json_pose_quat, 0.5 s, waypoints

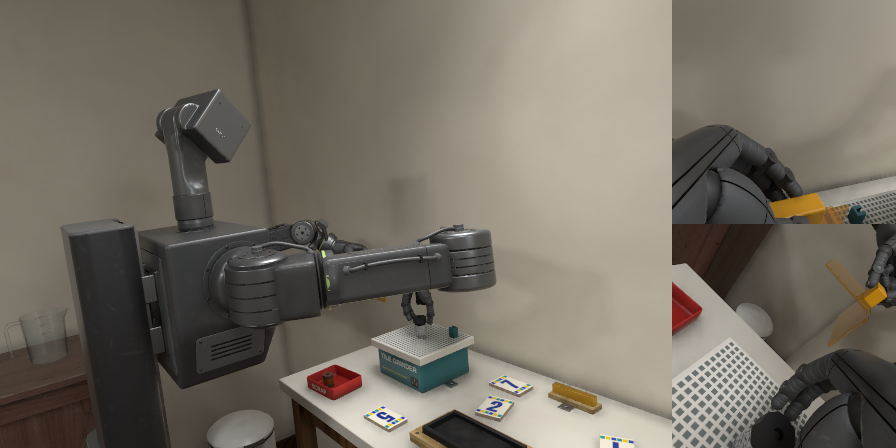R 535 -14 937, 0 0 -100, -7 100 0, 42, tips 11 10 104, 20 64 105, 5 65 105, -8 34 55, -18 33 50. L 539 180 1023, 1 -74 -67, -100 0 0, 11, tips 13 -27 104, 20 -51 105, 5 -51 106, -9 -36 47, -18 -35 43. Base. Camera -194 -845 1321, 53 84 -13, 83 -54 -10
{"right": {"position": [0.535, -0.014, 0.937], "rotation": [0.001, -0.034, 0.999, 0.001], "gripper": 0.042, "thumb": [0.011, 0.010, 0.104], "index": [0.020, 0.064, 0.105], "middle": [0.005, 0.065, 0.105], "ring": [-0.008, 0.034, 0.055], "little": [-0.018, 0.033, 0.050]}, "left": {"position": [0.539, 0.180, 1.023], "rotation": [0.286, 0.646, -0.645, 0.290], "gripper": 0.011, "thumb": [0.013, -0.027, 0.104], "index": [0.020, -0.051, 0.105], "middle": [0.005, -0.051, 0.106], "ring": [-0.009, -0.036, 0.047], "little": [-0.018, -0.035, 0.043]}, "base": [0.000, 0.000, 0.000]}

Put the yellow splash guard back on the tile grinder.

{"right": {"position": [0.522, -0.002, 0.936], "rotation": [0.000, -0.048, 0.999, 0.001], "gripper": 0.038, "thumb": [0.012, 0.013, 0.104], "middle": [0.005, 0.064, 0.105], "little": [-0.018, 0.033, 0.049]}, "left": {"rotation": [0.286, 0.647, -0.645, 0.289], "gripper": 0.000, "thumb": [0.015, -0.041, 0.099], "index": [0.018, -0.044, 0.103], "middle": [0.005, -0.045, 0.103]}}
